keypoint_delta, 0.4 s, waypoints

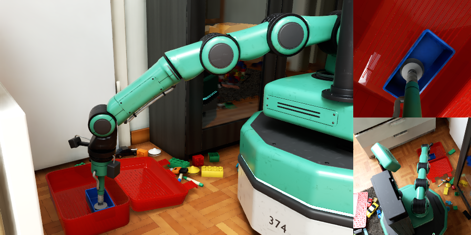R -208 544 786, -11 99 7, 37 -3 93, 0. Camera 548, 0 33 95, 100 0 0

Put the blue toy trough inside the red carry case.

R500504500484501462514500537
